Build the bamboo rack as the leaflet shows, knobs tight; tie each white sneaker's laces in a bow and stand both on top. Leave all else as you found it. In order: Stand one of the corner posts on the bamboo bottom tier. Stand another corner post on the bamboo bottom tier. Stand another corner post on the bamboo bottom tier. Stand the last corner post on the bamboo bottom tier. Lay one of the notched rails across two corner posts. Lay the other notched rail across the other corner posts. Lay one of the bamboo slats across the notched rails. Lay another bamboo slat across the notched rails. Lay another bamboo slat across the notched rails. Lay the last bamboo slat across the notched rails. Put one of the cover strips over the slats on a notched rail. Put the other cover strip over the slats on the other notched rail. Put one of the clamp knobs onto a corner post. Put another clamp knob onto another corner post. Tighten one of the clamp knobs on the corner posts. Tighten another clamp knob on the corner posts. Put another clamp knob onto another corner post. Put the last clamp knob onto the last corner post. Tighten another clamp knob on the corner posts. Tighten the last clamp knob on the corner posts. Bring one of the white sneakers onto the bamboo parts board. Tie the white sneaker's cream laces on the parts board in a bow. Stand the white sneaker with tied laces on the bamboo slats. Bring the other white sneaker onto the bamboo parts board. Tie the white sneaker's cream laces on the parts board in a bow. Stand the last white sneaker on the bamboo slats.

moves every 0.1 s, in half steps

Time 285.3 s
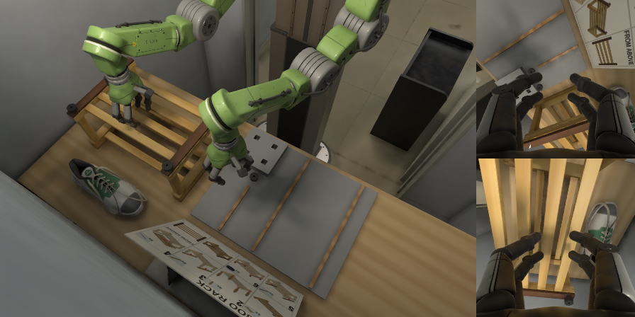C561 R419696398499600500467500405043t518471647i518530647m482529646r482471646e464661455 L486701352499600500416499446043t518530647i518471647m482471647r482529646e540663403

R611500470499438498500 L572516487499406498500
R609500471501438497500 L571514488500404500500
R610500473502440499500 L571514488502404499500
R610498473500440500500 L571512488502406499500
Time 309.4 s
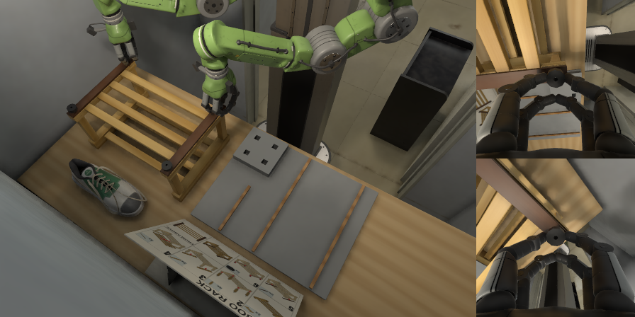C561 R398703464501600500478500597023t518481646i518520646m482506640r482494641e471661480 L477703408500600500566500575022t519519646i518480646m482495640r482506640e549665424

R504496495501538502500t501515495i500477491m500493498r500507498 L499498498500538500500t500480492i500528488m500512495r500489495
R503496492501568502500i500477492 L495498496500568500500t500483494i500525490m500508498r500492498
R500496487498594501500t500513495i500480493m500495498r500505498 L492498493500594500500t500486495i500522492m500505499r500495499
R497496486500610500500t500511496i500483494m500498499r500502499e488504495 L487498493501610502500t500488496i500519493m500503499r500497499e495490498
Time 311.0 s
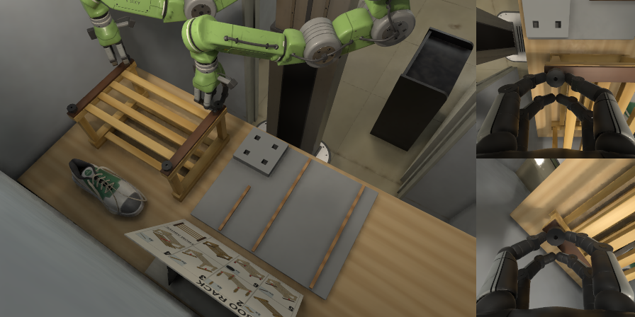C561 R390703462500600500525500403024t518481646i518521647m482507642r482493642e461665478 L471703414500600500436500423024t519519646i518480647m482493643r482508643e545659425

R503498519500618500500e499496503 L515498512500616500500t499493498i500511497m500497501r500503501e511502503
R506498517500616500500t500509498i501487496m500501501r500499501 L518498509500616500500i500510497m500496501r500503501e513504503
R510498515500616500500t500508498i501488497m500502501r500498501e510490506 L519500506500618500500t500494498r500503501e513506503
R512498514500616500500t500507498i501490497m500503501r500497501 L521500502499618498500i500509497e514506502
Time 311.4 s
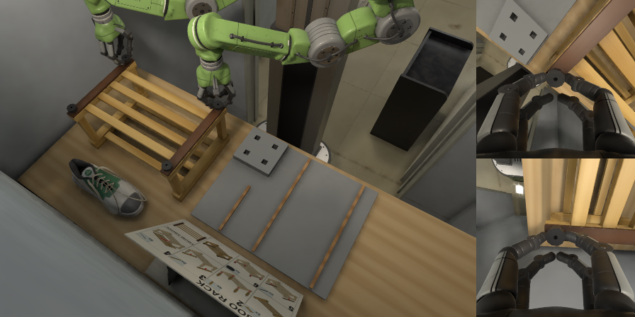C561 R391703465500600500444500417024t518480647i518521647m482508643r482492643e462665479 L474703416500600500400500498024t519519647i518479647m482489644r482511644e548660426

R515498512500618500500t500506498i501492497m500504501r500496501e505500502 L521500498499618498500t500493498i500510497e514504502
R518498509500618500500t500504498i501493498m500505502r500495502e504504503 L520500494500616500500t500492498i500512497m500501500r500499500e512506501
R519498506500618500500t500504499i501495499m500505502r500495502e507498501 L518498491500616500500t500491497i500513496m500503499r500497499e511504499
R520498503501618502500t500505498i501493498m500502501r500498501e520490503 L517500489499618498500e508502498
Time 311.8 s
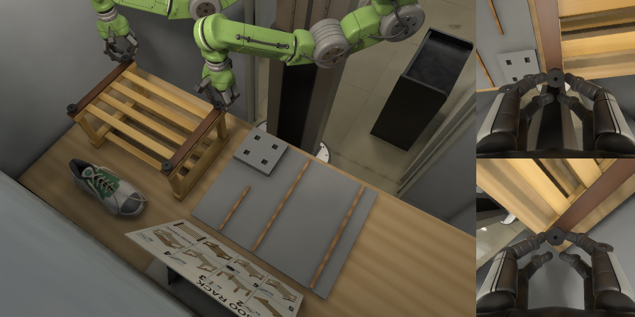C561 R394703467500600500401500488025t518480647i518521647m482514645r482486645e465665480 L477703414499600500432500574024t519519647i518480647m482490643r482510643e551661426

R521498501501616502500t500508498i501490497m500497499r500502499e521496502 L513500486499618498500t500492497i500511496m500501500r500499500e506498499
R517500498500598500500i501489496r500504498e513506503 L511500486500598500500t500494498i500509497m500498501r500503501e505494497
R512498498500560500500t501509497i501488496m500496498r500504498 L507500492500558500500i500508497m500496501r500504501e504498498
R506498499500524500500t501507498i501489497m500498500r500502500 L504498498500524500500t500495498i500507498m500496501r500504501
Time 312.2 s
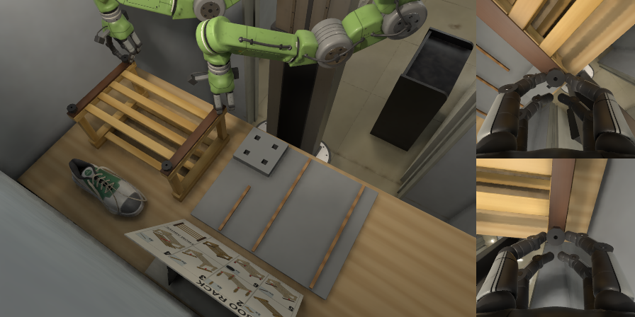C561 R396703467500600500411500545024t518481647i518521647m482510644r482490643e468666480 L478703412499600500484500599024t519519647i518479647m482489644r482512644e552661425

Ri501490498m500500501r500499501 Li500508498
Rt500506498i501491498m500502501 Lt499492498i500511497m500502500r500498500
R503498501500500500500t500505498i501492498m500503501r500497501 Lt499490497i500515495m500506498r500494498
Rt500504499i501494498m500504501r500496501 Lt500489496i500516494m500507497r500493497
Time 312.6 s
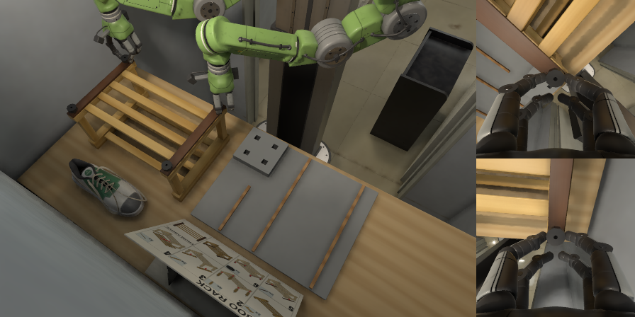C561 R396703467500600500411500546025t518480647i518521647m482512645r482488644e468666480 L478703412500600500485500599024t518519647i518479647m482491643r482510643e552661425

Rt500502499i501496499m500501500r500498500 Lt500494498i500509497m500502499r500498499
Rt500501500i500499500m500498500r500502500 Lt501500500i500501500m500496502r500504502
Rt500499500i500501500m500498499r500502499 Lt500501500i500499500m500494502r500506502
Rt500499500i500502500m500500499r500500499 Lt500502500i500498500m500494502r500506502
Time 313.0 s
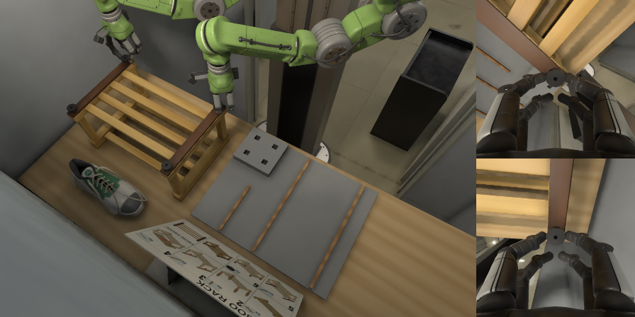C561 R396703467500600500411500546027t518479647i518522647m482511645r482488644e468666480 L478703412500600500485500599027t519521647i518478647m482488644r482512644e552661425

Rt500498500i500502500m500502500r500498500 Lt500502500i500498500m500495501r500505501
Rt500497500i500503500m500504501r500497501 Lt500503500i500497500m500496500r500504500
Rt500493500i500507500m500512502r500489502 Lt500507500i500494500m500489501r500510501
Ri500505500m500513502r500487502 Lt500506500m500489502r500510502
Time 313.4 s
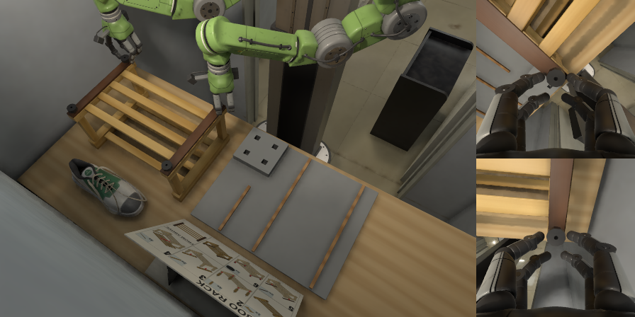C561 R396703467500600500411500545037t518474647i518527647m482518646r482482645e468666480 L478703412500600500485500599036t519526647i518474647m482480645r482520645e552661425

Ri500503499m500511501r500489501 Li500497500m500490502r500509502
Rm500507501r500493501 Lr500506501
Ri500500499
Rm500502500 Lm500498500
